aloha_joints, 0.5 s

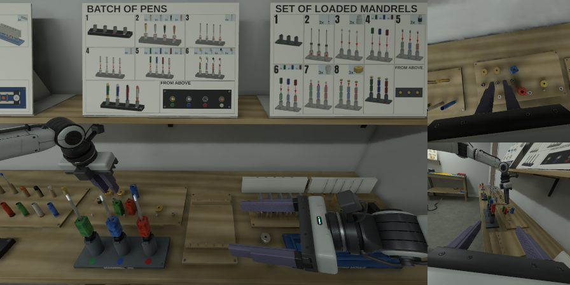R joints 114 52 -143 121 -131 -19 30, 422 -35 1000, 23 91 -34, 97 -25 0, 100. L joints 99 54 -111 80 90 -63 31, 593 383 911, 27 2 -96, 6 -100 0, 24. Torso joints 374. Base. Head 4 31. Camera 160 7 1367, 85 6 -52, 7 -100 0
[1.732, 0.939, -1.946, 1.394, 1.568, -1.103, 0.534, 0.19, 1.995, 0.909, -2.502, 2.120, -2.278, -0.339, 0.530, 0.78, 0.374, 0.000, 0.000, 0.000, 0.072, 0.542]

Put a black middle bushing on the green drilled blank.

[1.711, 0.930, -1.944, 1.357, 1.569, -1.085, 0.510, 0.19, 1.996, 0.909, -2.502, 2.120, -2.278, -0.340, 0.531, 0.78, 0.374, 0.000, 0.000, 0.000, 0.073, 0.542]
